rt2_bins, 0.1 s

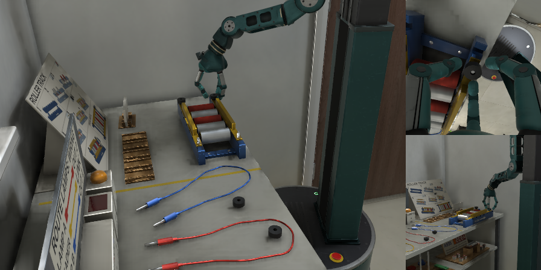R 350 -48 74, 0 0 -100, -99 -11 0, 43, tips 0 -29 152, 26 15 152, -26 15 152. Base. Camera 277 1278 603, 8 -88 -46, -100 -7 -5

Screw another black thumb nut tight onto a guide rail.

0 127 131 135 128 128 130 181 128 128 128 128 128 128 128 128 128 128 128 128
